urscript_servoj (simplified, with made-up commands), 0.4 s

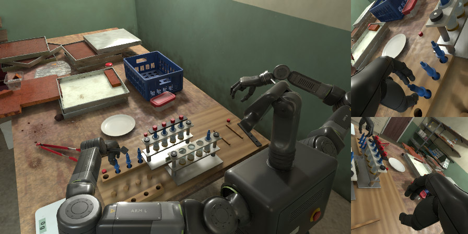R joints 137 81 -109 109 122 -50 -26, 502 -292 271, 23 25 -94, 63 70 34, 35, tips 15 21 125, 23 72 125, 6 72 125, -10 40 66, -21 39 60. L joints 126 66 -123 93 110 -40 -17, 581 341 118, 4 -3 -100, -82 56 -5, 25, tips 14 -27 124, 24 -67 125, 6 -67 125, -10 -40 66, -21 -39 59. Torso joints 150. Base. Camera -122 467 886, 66 -42 -62, -53 -85 1
right: servoj([2.3937, 1.4185, -1.9066, 1.8986, 2.1307, -0.8667, -0.4592])
right: rq_move(161)
right: set_thumb([0.015, 0.021, 0.125])
right: set_index([0.023, 0.072, 0.125])
right: set_middle([0.006, 0.072, 0.125])
right: set_ring([-0.010, 0.040, 0.066])
right: set_little([-0.021, 0.039, 0.060])
left: servoj([2.1916, 1.1493, -2.1400, 1.6150, 1.9201, -0.6929, -0.3029])
left: rq_move(189)
left: set_thumb([0.014, -0.027, 0.124])
left: set_index([0.024, -0.067, 0.125])
left: set_middle([0.006, -0.067, 0.125])
left: set_ring([-0.010, -0.040, 0.066])
left: set_little([-0.021, -0.039, 0.059])
set_torso([0.150])
set_base([0.000, 0.000, 0.0000])

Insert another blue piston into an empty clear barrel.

right: set_thumb([0.014, 0.021, 0.125])
right: set_middle([0.007, 0.073, 0.125])
right: set_ring([-0.010, 0.040, 0.067])
right: set_little([-0.021, 0.039, 0.059])
left: servoj([2.1725, 1.1520, -2.1435, 1.6204, 1.9084, -0.6705, -0.3015])
left: set_thumb([0.015, -0.027, 0.124])
left: set_middle([0.006, -0.066, 0.125])
set_base([0.000, 0.000, 0.0003])
